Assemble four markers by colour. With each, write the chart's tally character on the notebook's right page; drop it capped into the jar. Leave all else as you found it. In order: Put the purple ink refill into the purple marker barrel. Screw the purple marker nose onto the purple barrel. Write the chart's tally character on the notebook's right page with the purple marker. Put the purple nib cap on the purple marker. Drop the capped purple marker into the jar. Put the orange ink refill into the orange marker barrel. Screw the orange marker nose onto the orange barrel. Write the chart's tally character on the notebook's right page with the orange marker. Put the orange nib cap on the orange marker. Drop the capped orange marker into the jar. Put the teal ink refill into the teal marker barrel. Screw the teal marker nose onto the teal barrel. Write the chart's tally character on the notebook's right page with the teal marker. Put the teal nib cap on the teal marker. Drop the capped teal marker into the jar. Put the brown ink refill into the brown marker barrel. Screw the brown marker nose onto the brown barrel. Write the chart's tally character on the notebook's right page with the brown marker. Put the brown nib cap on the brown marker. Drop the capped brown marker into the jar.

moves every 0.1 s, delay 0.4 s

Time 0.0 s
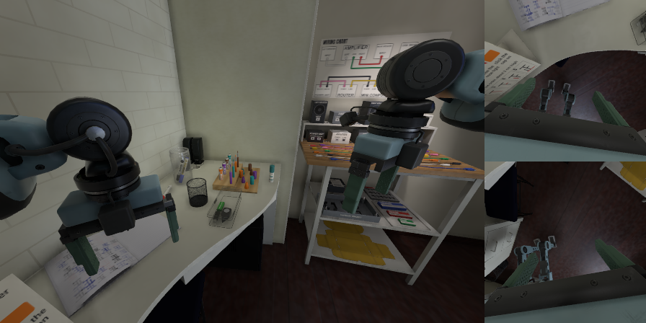C523 R560548316500600501588500548110e626510279 L453564300500600501587499549110e403522243 E471523

hold
E510505
E534517
E567534
E599551
E621562
E628565
E618560
E592547
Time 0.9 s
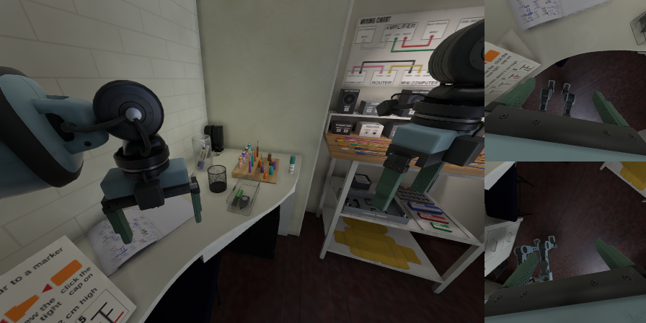C528 R574546304500600501595500532110e633508257 L466562307500600501594499533110e407520260 E481528

E556529
hold
hold
hold
hold
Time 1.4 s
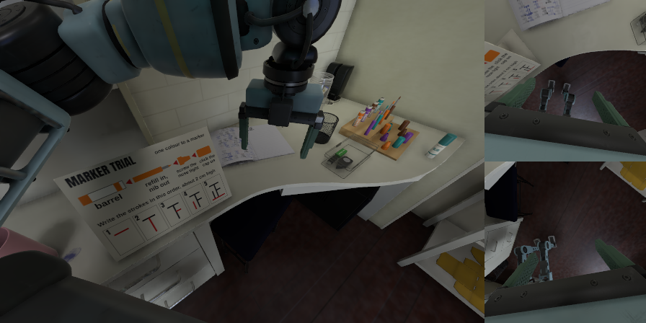C546 R605539250501600501596500472110e626502178 L518555314501600500596499473110e442513309 E516546

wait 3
R500496500e499496499 L500496500e501502501
R500490499e498488498 L500490500e502501501
R500484499e497481497 L500484499e502496500
R499479500e496476497 L500478499501500500500e502491499
R499475500e495474498 L500474500e503488498
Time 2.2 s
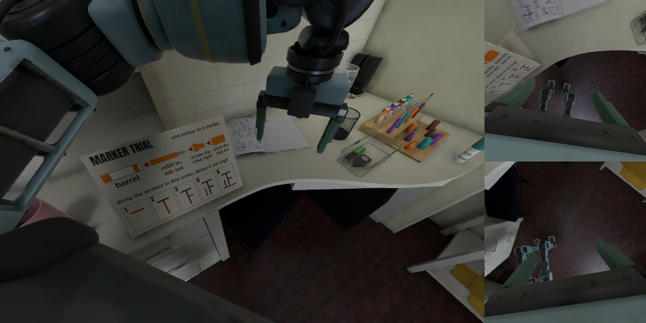C548 R606539244501600501594500467110e623501171 L523554313501600500595499468110e446513313 E519548

R500476500501500500500e496476498 L500476501e502487498
R501479500e497478498 L500480500e501486498
R501481500e497478499 L500481500500500500500e501485498
R500480500e497477499 L500479500e501484498
R500479500e498477499 L500479500e501483497
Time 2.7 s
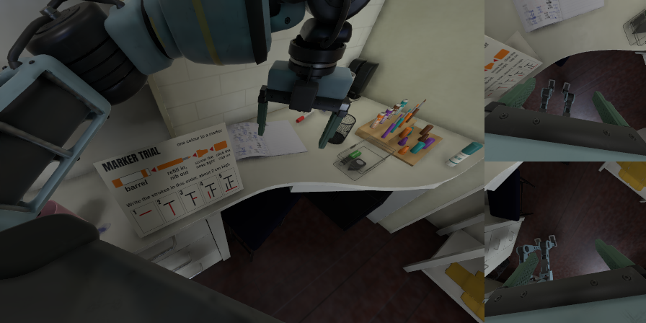C548 R606536246501600501594500467110e621497172 L523552316501600501595499468110e449517315 E519548

R500479500e498477499 L500479500e501482497
R500479500e497476499 L500479500e501483497
R500479500e497476499 L500479500e501483497
R500480500e498477499 L500480500e501482497
R500480500e498477499 L500479500e501482497
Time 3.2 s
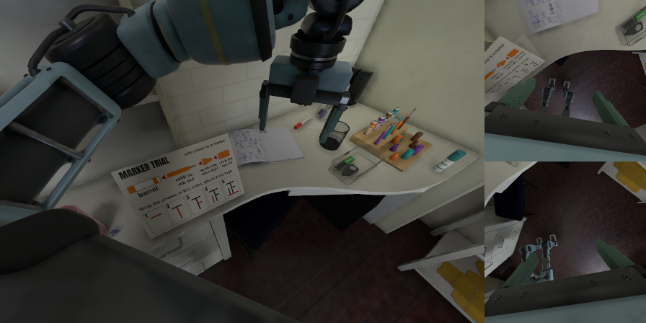C548 R607536249501600502594500467110e621497174 L524552318501600501595499468110e450520316 E519548

R500480500e497476499 L501480500e501482496
R500481500e498476500 L500483500e501484497
R500486501499500500500e500477500 L500488500e500486497
Re500485501 L500494501499500500500
L500500501
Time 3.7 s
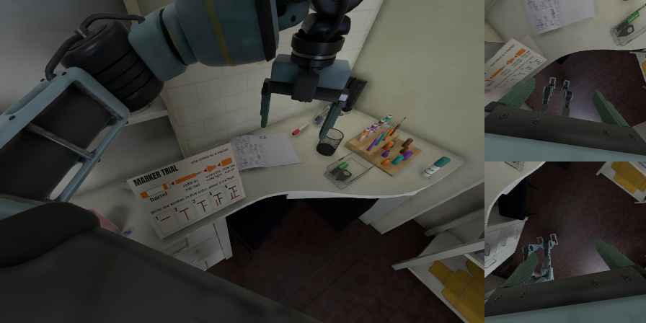C548 R608537252501600502594500467110e620496177 L525552321501600501595499468110e452522318 E519548

L500502500
hold
hold
R500499500
hold
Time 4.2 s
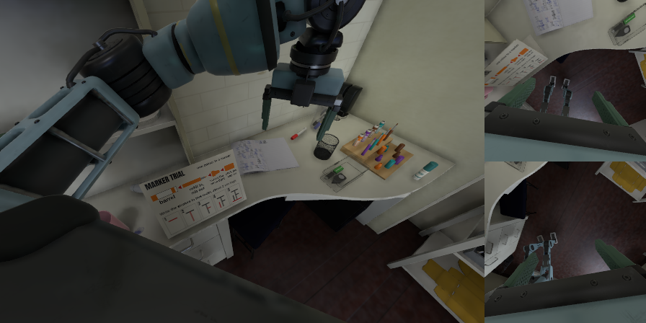C548 R609541256501600500594500467110e621496180 L526557325501600500595499468110e453526320 E519548

R501500501
R502500501501499500500
R502499502503498500500
R503499502504497499500e500502495
R505500503505496499500e499501494
R506500504506495499500e500503493
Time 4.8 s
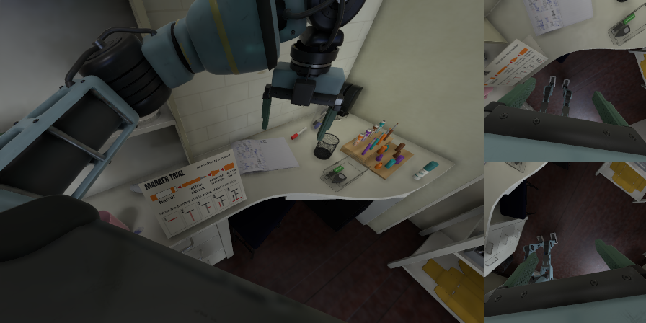C548 R610540256501600501594500467110e621496180 L526556325501600500595499468110e453526320 E519548

R506499506507494499500e501504493
R507499506507492498500e501505492
R508499507509491497500e501507490
R509498508510491497500e501508489
R510497509511490496500e501509489
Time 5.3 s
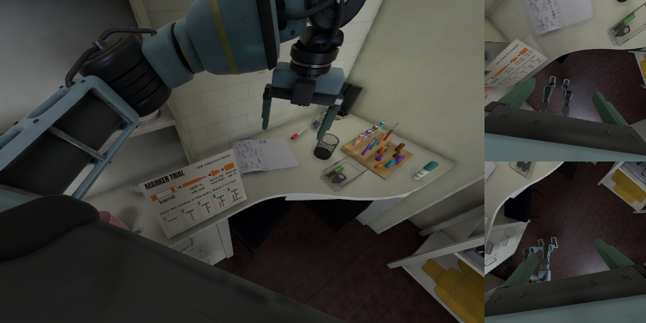C548 R612540258502599510597501474110e622499177 L527556325501600500595499468110e453526320 E519548

R511497510511489495500e501510489
R511496510512488494500e501511489
R511495511513487493500e502512488
R511494512514486492500e502513489
R511493514514485490500e502513490
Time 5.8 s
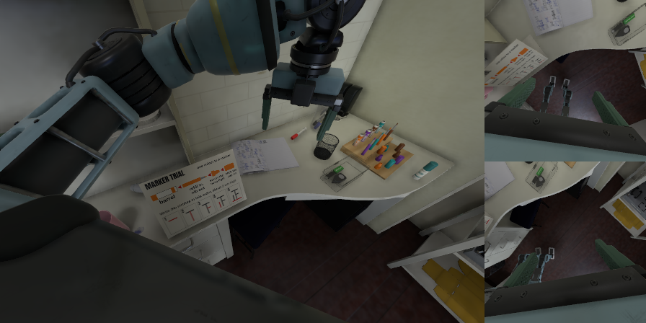C548 R617540262504596526599499490110e622502172 L526556325501600500595499468110e453526320 E519548

R510491515514484488500e503515491
R510489515515484487500e503516491
R509487515516483486500e504519491
R507485516517483483500e504519492
R504484517517483481500e504519494
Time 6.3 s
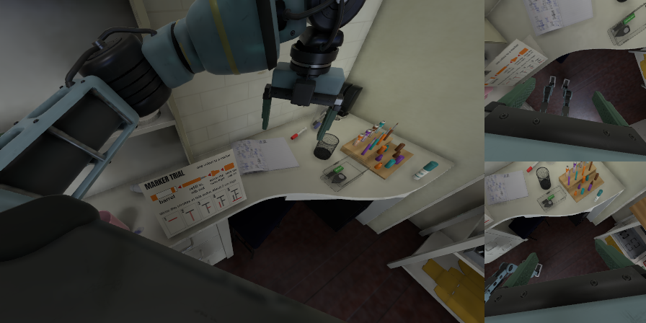C548 R623537268507586550598484514110e623509166 L526556325501600500595499468110e453526320 E519548

R502482517517483480500
R500479517517483478500
R497476517518483476500e505519500
R494475516519484474500e506521502
R492471515520484471500e506520504
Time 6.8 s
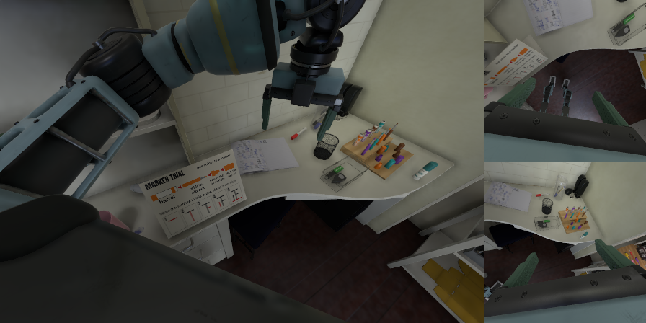C548 R627529277510565576579449533110e625519162 L526556325501600500595499468110e453526320 E519548

R491465515522486466500e506517506
R493460514524489460500e506515508
R497457511526493458500e504510506
R500461507525497462500e503507505
R498469504522498467500e503507505
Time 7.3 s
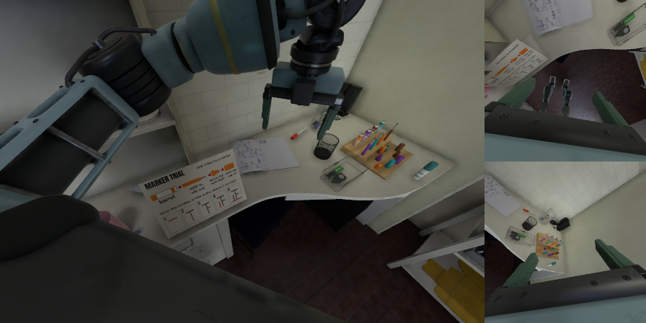C548 R625516285505531595534410527110e628529163 L526556325501600500595499468110e453526320 E519548

R494477503520497472500
R488486503518494476500
R481495502515491478500
R476504501513489479500e503504506
R470511500511487479500e504506508
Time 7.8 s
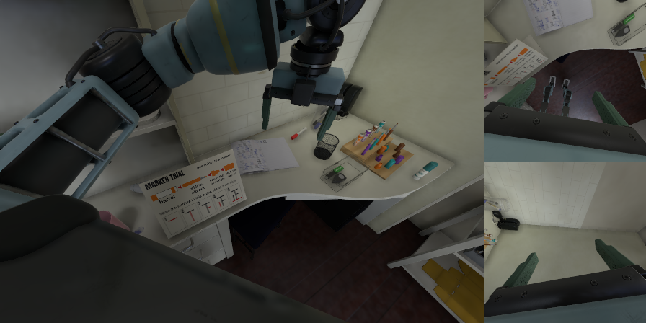C548 R623495291499485599462409486110e631535166 L526556325501600500595499468110e453526320 E519548

R464519499509485477500e504506509
R460525497508484475500e505505511
R456529496508484473500e506506514
R451531495510485470500
R449534495512485467500
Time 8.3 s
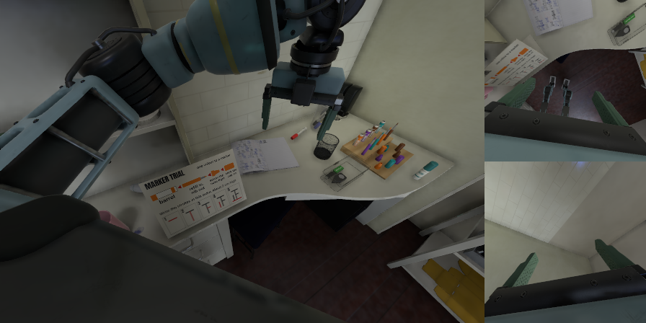C548 R611494292471465589434440455110e632538170 L526556325501600500595499468110e453526320 E519548

R449534494514484465500
R452535493516484464500e506501526 Le500500501
R456537492518484465500e504497525 Le500500501
R460538491518483465500e504494525 Le500500501
R466540491517483466500e504494524
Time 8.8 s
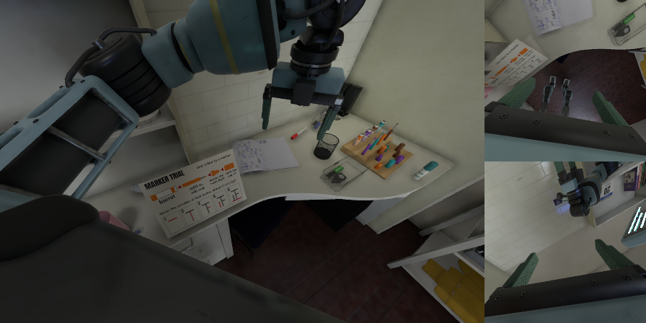C548 R586510290431478569431489428110e635540178 L526556325501600500595499468110e453526320 E519548

R473540490518483467500e502492524
R479541491517482468500e502489522
R486540493516482468500e500489522
R493538494515483469500e499489522
R499537496513483470500e498487519 Le500499500
